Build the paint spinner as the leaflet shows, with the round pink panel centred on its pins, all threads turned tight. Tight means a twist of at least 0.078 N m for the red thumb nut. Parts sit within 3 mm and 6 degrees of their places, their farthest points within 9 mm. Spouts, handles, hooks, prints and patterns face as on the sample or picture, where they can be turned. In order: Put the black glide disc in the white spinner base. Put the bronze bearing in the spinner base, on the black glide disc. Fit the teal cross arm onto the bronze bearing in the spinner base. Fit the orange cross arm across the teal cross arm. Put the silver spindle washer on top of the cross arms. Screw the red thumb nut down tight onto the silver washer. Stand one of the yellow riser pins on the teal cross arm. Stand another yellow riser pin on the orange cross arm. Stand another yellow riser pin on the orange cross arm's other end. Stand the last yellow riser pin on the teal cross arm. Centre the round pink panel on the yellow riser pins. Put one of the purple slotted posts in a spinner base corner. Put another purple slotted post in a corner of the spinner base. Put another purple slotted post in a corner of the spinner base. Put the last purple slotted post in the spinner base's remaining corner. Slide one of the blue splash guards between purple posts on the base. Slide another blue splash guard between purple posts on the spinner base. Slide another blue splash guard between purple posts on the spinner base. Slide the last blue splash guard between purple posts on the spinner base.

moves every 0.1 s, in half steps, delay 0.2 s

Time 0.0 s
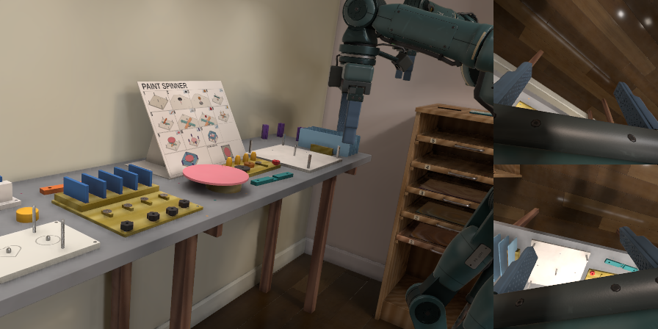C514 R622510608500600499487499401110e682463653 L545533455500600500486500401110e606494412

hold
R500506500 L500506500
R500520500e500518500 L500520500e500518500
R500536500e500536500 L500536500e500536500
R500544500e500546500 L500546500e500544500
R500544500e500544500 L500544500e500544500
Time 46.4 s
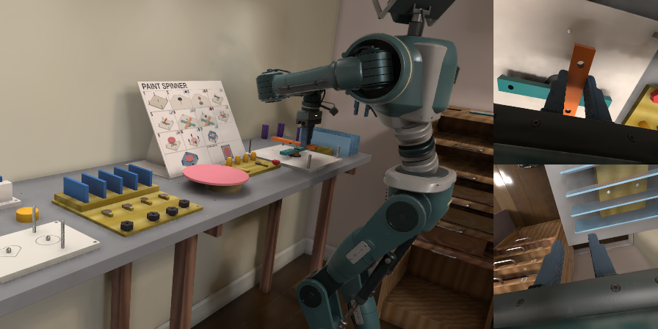C514 R619553700499600499418500558033e695503695 L561579650499600501442500419022e518524586

L514498520
L512502517
L507510509
L500520504
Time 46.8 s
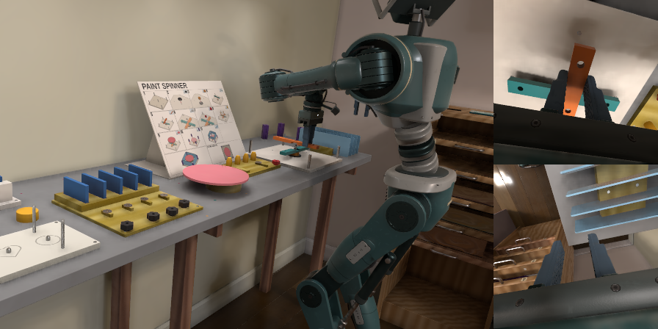C514 R620553700499600499418500558033e695503695 L563579653499600501442500419022e521524590

L500524500
L500522500
L498516500
L498508500
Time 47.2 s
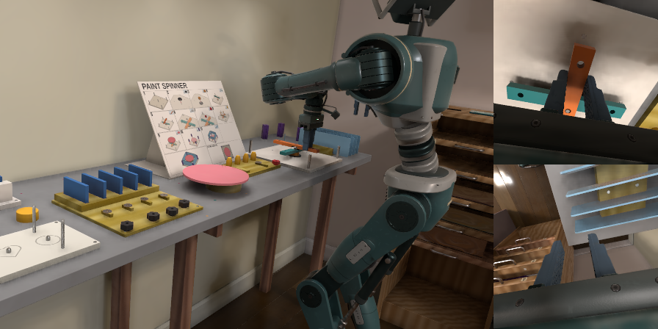C514 R619553700499600499418500557033e695503695 L563584654499600501442500419022e522526590

L500504498
hold
L502504500
hold
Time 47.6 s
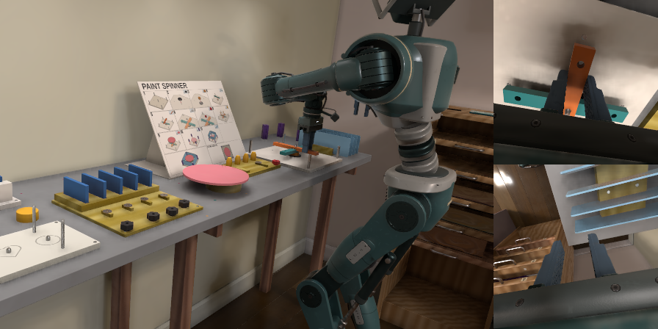C514 R619553700499600499418500557033e695503695 L563585654499600501441500419022e522527590

L500504502
L500504502
L500508500
L500510500
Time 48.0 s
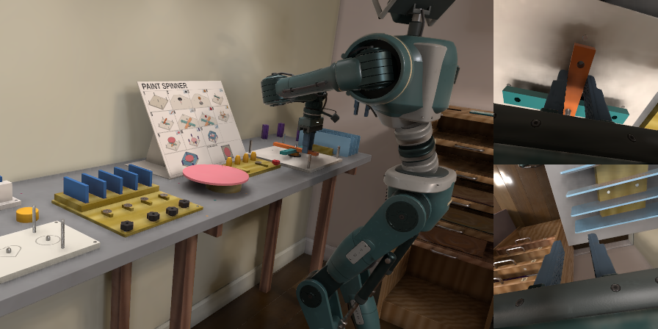C514 R620553700499600499418500558033e695503695 L563586654499600501442500419022e522527590

hold
hold
hold
L500504498
L500502498
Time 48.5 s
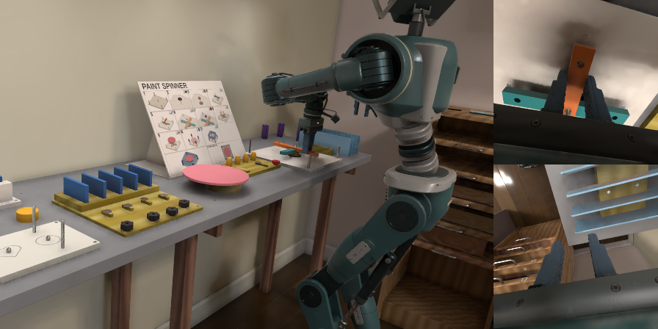C514 R620553700499600499418500558033e695503695 L563586654498600502442500419022e523527590

L498500500
L498498500
hold
L498500500
